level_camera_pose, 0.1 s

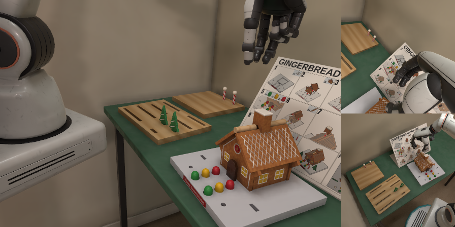R 213 100 647, -7 100 -4, 65 8 75, 53, tips 21 27 177, 33 100 178, 8 102 178, -14 57 94, -31 55 84. Base. Camera 1181, 1 37 93, 100 -3 0
R553525412493600496565508575053t500500500i500500500m500500500r500500500l500500500 B500500500

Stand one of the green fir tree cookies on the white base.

R550523415491599493579511561035t500509500i500489500m500488500
